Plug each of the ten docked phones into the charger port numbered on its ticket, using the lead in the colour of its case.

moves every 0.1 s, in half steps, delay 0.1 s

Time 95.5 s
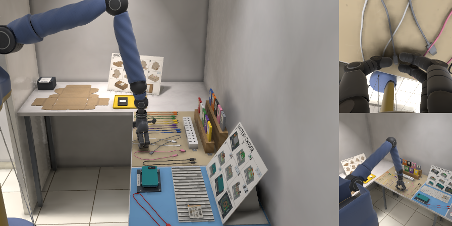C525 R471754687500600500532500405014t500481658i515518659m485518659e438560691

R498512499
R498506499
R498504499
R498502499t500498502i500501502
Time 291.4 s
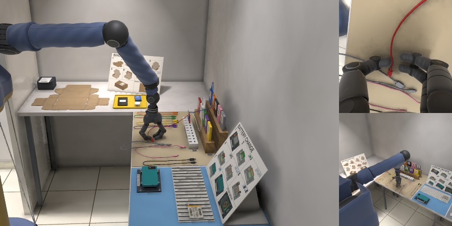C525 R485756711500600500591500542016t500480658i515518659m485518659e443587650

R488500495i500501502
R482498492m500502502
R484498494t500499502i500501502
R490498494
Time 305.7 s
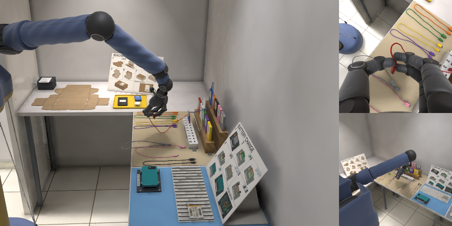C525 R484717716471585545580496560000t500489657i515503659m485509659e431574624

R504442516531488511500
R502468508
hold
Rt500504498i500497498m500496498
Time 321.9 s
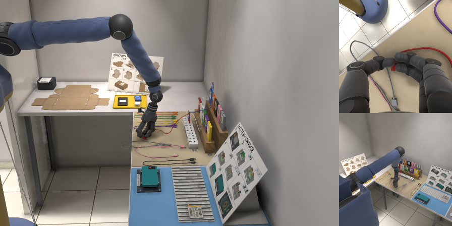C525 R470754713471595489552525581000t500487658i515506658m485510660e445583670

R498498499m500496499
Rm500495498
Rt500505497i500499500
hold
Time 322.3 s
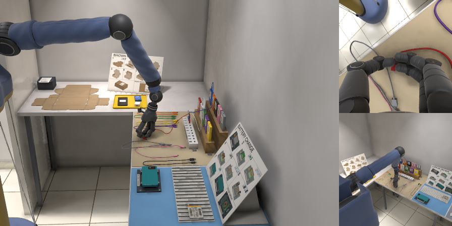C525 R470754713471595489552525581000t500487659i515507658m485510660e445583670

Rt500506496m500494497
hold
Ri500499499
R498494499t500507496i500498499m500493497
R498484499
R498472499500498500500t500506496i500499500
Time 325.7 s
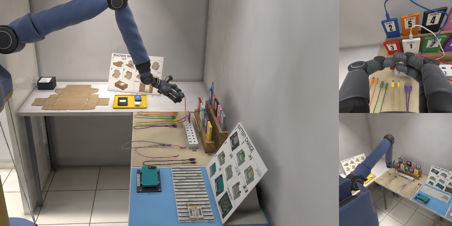C525 R529705761584547528518524405000t500488659i515503658m485511661e437555699

R558478537478486444500e536612485
R570486534482492451500e531618492
R583496529487496462500e528630489
R579504520494496475500e522616480
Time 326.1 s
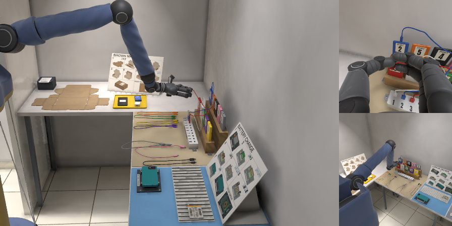C525 R544701771593518531532497405000t500488659i515503658m485511661e443574699

R560506510e515588476
R532500503e508556484
R508496498
hold
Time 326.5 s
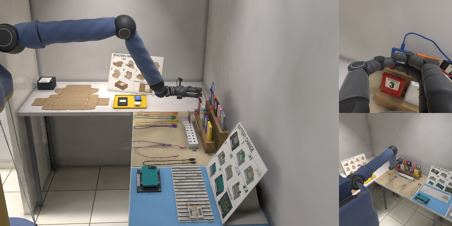C525 R557703775594509532533490406000t500488659i515503658m485511661e446588696

hold
hold
hold
hold
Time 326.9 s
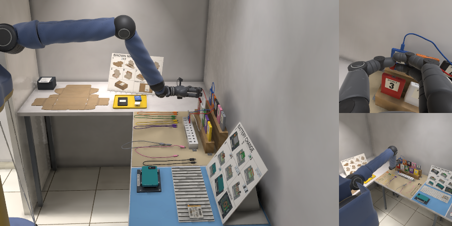C525 R557702775594508532533491406000t500488659i515503658m485511661e446589696

R499496496
hold
R498496499
hold
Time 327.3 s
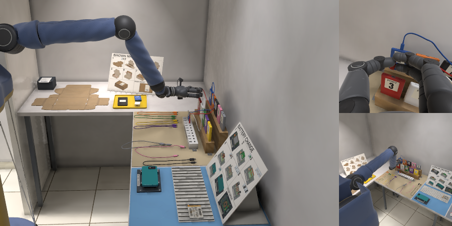C525 R558703775594508532533491406000t500488659i515503658m485511661e446589696

hold
R498498499491510504500
R498500499483518508500
R498498499480522511500
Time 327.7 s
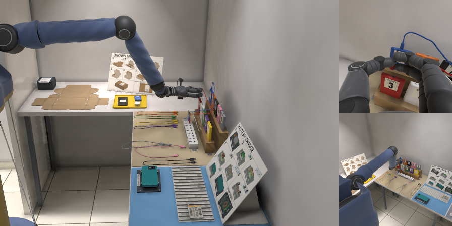C525 R558703775595510530531488406000t500488659i515503658m485511661e446589696

R497498497479524513500
R498496499479524513500
R498498499480522511500
R498498499487514507500
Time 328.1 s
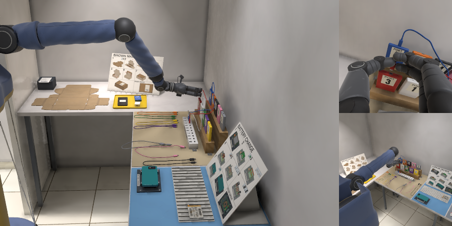C525 R558704774597521512517475405000t500488659i515503658m485511661e447592692

hold
hold
hold
hold
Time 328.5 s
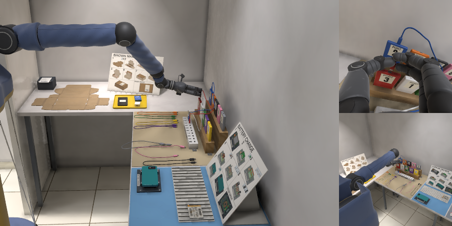C525 R558705774597524505512470405000t500488659i515503658m485511661e447596691

hold
hold
R497494497
R495492497
hold
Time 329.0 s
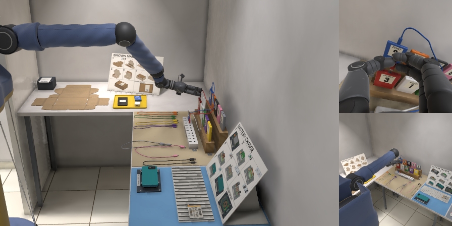C525 R558704774597524505512471405000t500488659i515503658m485511661e447596691

hold
hold
R498498499
R495502497501502496500
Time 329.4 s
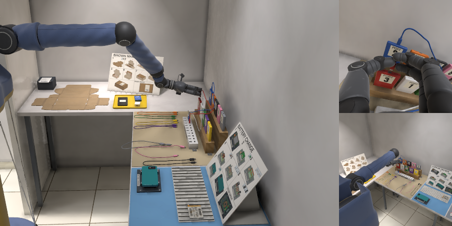C525 R558704774597524505512471405000t500488659i515503658m485511661e447596691

R493506498
R493506498499502496500
R495504497
R497504497
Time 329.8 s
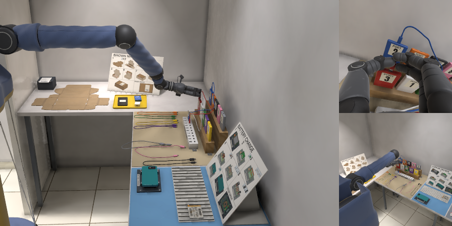C525 R557706774598522503510470405000t500488659i515503658m485511661e447599691

R500502498
R498502499
R495506497
R497508497
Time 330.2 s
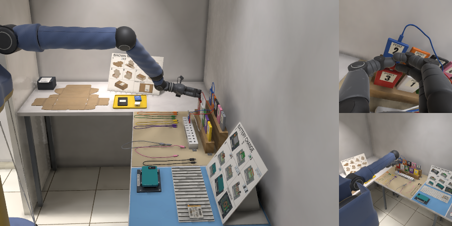C525 R557707774598522503510470405000t500488659i515503657m485510661e447601691

R497512497
R497514497
R495516497
R495518497
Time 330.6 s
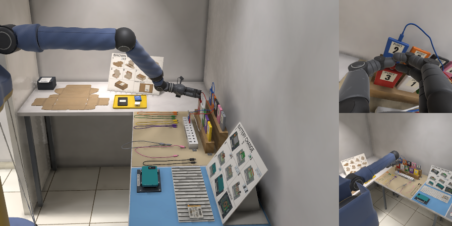C525 R557708774598521503510470405000t500489659i515503658m485511661e447603691

R500498498500500500500
R499494496
hold
hold
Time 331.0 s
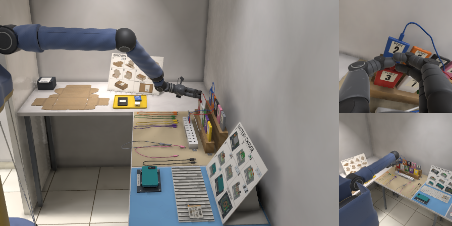C525 R558709774598521503509470405000t500489659i515503657m485510661e447603691

hold
Rt500506496m500492496
Rt500503498i500502501m500494498
R495494497500500502500
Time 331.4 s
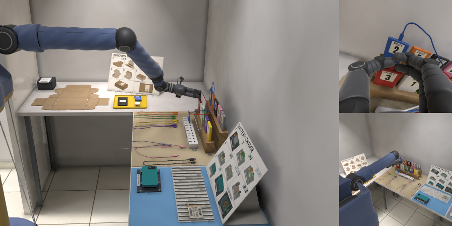C525 R558708774598521503510470405000t500489659i515503658m485510661e447603691

R495496497
R495498497
R495500497
hold
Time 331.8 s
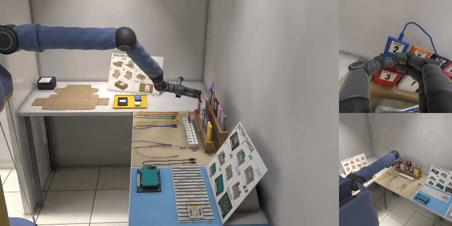C525 R557708774598522503510470405000t500488659i515504658m485510661e447602691

R498502499
hold
hold
R497496497
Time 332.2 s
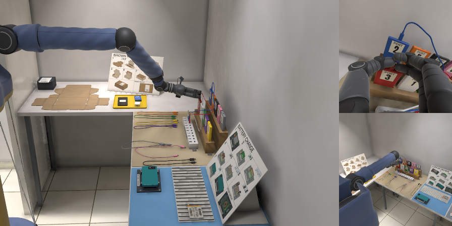C525 R557708774598522503510470405000t500488659i515504658m485510661e447603691

hold
hold
hold
R497494497
hold
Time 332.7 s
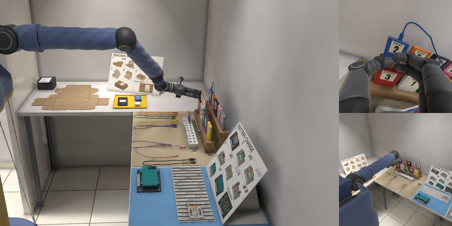C525 R558708774597522503510470405000t500488659i515504658m485510661e447602691

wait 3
Rt500503498i500502501m500496498
Rt500497499i500508502m500502499
Rt500491500i500514502m500509499
Rt500490501i500514502m500511500
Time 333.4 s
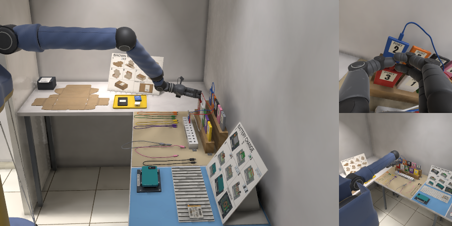C525 R558708774597522503510470405000t500488659i515506658m485510661e447602691

Rt500493500i500510501m500509500
Rt500497499
hold
hold
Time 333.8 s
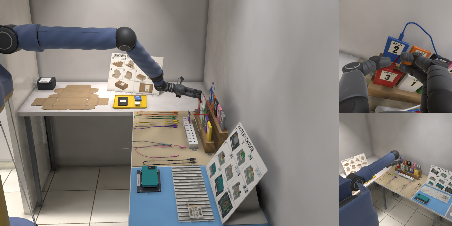C525 R558708774597522503510470405019t500478659i515520660m485520660e447602691

hold
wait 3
R487496497
R470498497
R452496497
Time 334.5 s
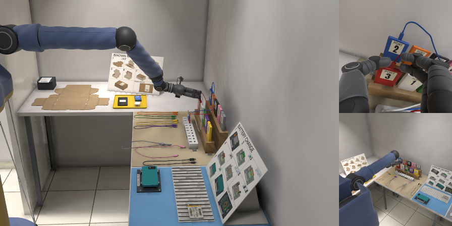C525 R556709774597522503510470405020t500478658i515521660m485521660e447602691

R436494499
R416488500500500508500
R397486498502500524500
R388484490505502536500
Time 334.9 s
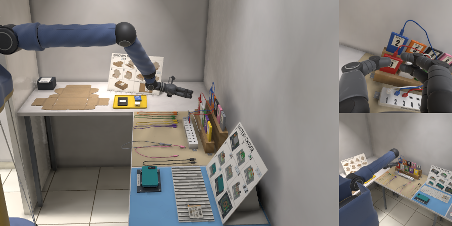C525 R541708774596527504512471405020t500478658i515521660m485521660e447596691

R389488474507506546500
R411494446510510549500
R454500414514514550500
R488506390519518551500e472392468
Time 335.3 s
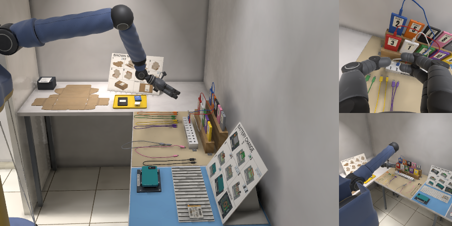C525 R520708765583555504517482403020t500478659i515521660m485521660e444576689

R501508378525526554500e472410453
R504508373530534555500e476434444
R506506373532546554500
R506508373533556552500
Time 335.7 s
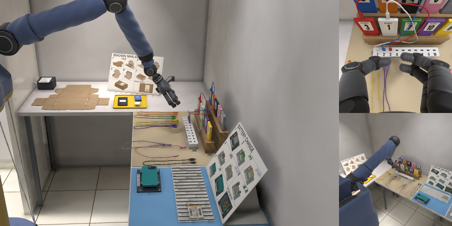C525 R521711739558581502497504400020t500478659i515521660m485521660e438554679

R508508372534568545500
R508510371533580541500
R508510371530592538500
R507510375526598533500e506544439
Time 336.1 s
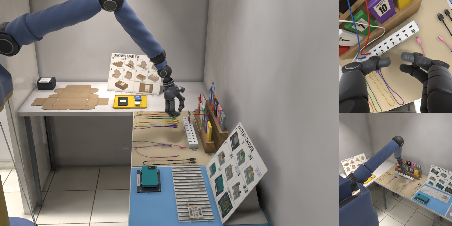C525 R522715712530596500443518420020t500478659i515521660m485521660e436550666

R506510381521602528500e506550441
R503510386516602523500e508552449
R503510392511602518500e507552453
R503510394508604515500
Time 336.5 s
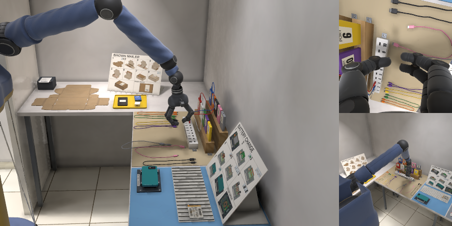C525 R524718686510599500401510486020t500478659i515521660m485521660e435557651

R504510396505604511500
R502514399504604509500
R506528414502596508500
R512544431499586504500
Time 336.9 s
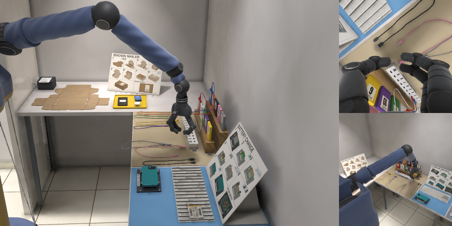C525 R525722664502600501421502561020t500478659i515521660m485521660e434565638

R515558451499580502500
R519572475499578502500e531584534
R523584492498574500500e539576569
R523582503498550499500e536572573
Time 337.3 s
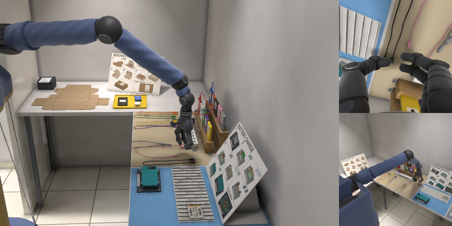C525 R529737655499600500470499595020t500478659i515521660m485521660e437580636

R519570504500522498500e529574561
R511544502e518556539
R500514500e509532520
hold
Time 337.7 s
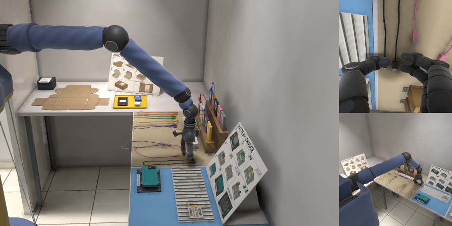C525 R534750655499600500487500599020t500478659i515521660m485521660e442591646

hold
Rt500503500i500498500m500498500
R503506503502498500500i500499499m500499499
R507516504504498499500t500502500i500499500m500499500
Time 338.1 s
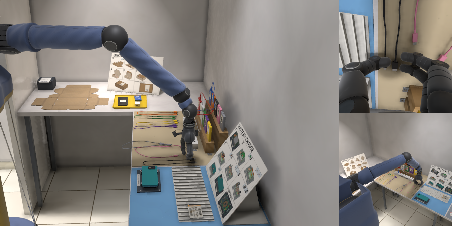C525 R533750655500600500486500599018t500480659i515520660m485520660e442591645

R505520503504500499500t500501499i500499499m500499499
R500516502502500500500t500503498i500497499m500497499
R496512501t500506497i500495498m500495498
R494510501i500495498m500495498
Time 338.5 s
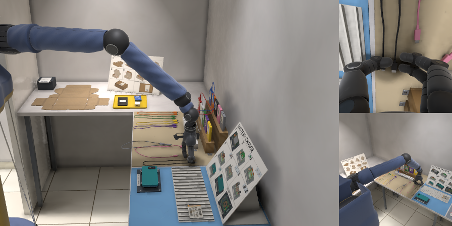C525 R535754656500600502485498599015t500482658i515519659m485519659e443596647

R494506501t500497502i500500501m500500501
Rt500496503i500502502m500501502
Rt500496503
Rt500496503
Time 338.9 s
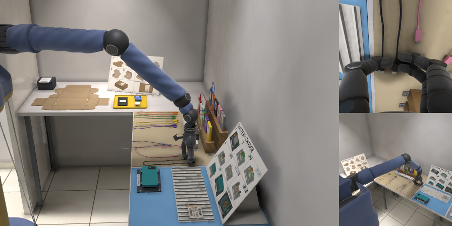C525 R535755656500600502485498599011t500483657i515516659m485517659e443597648

R496502499t500495503
hold
Rt500498503i500498500m500498500
Rt500503502i500495500m500495500
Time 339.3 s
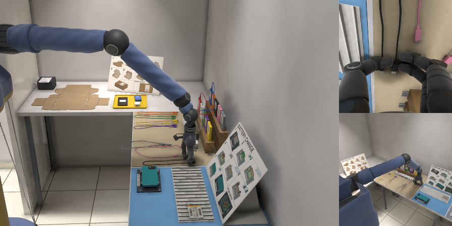C525 R535755656500600501485499599012t500483657i515517660m485518660e443597648

R496500499m500495500
R496498499t500498501i500495500m500500499
Ri500495500m500500499
Ri500495500
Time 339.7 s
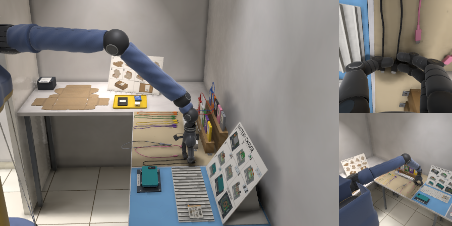C525 R535755656500600502485498599008t500484658i515512660m485516660e443597648

Ri500495500
R496496499i500495500
Ri500495500
Rt500502500i500499499m500498499
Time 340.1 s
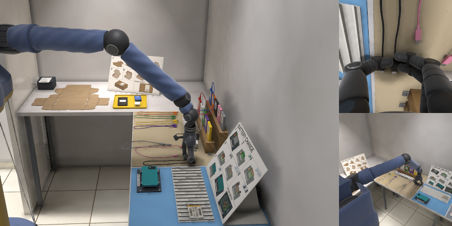C525 R535755656500600502485498599006t500483658i515506660m485516660e443596648

Rt500505499i500498498m500496499
R494498499t500507498i500497497m500494498
Rt500504499i500498499m500496499
hold
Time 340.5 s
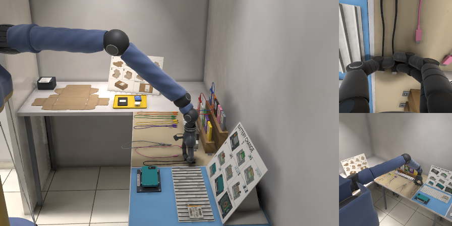C525 R535755656500600502485498599000t500486657i515504659m485514659e443596647

R496498501
hold
Rt500503499i500498499
Rm500496499
Rt500504498i500497499
R496500501t500505498m500495498
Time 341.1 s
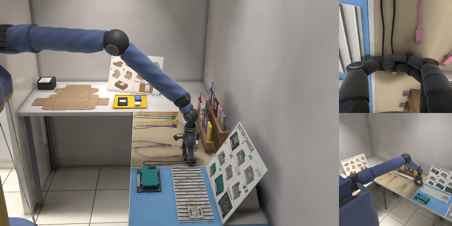C525 R535755656500600502485498599000t500486658i515503659m485514660e443596647

Ri500497499
hold
Ri500497498m500494498
R499494502t500505497
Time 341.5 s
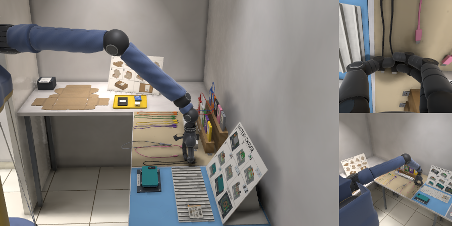C525 R535755656500600502485498599000t500487658i515502659m485514660e443597648

R496488501t500506497i500496498
R494480499t500507497m500494498
R494466499500498500500m500493497
R494452499500494500500t500507496i500496498
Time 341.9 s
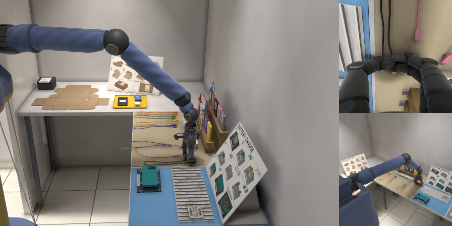C525 R535754656500600502485498599000t500487658i515502659m485513660e443595647

R495444503501476496500t500507496e496478493
R494442510502452491500e491464488
R493448520499438488500
R494458534499432486500
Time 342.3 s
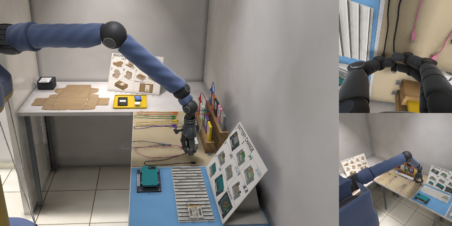C525 R535743657503600503466498594000t500488659i515500658m485513660e440585642

R493468547498430484500
R492478551496430483500
R492486551493432481500
R493490549493432479500
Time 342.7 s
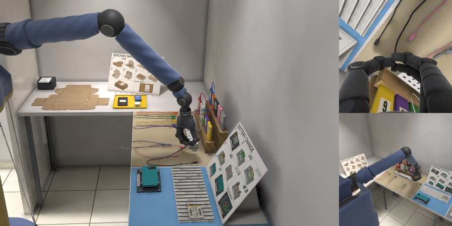C525 R534736664512599504428505569000t500488659i515499658m485513660e439573645

R493492549490432478500
R493490549488434476500e504490526
R491492547486434475500
R491492547485436473500
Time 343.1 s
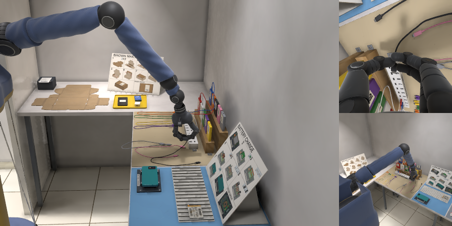C525 R533735676526596507405524517000t500488659i515499658m485513660e438566649

R491492549483438471500
R491492549480438470500
R491494549477440466500
R492494551475442465500
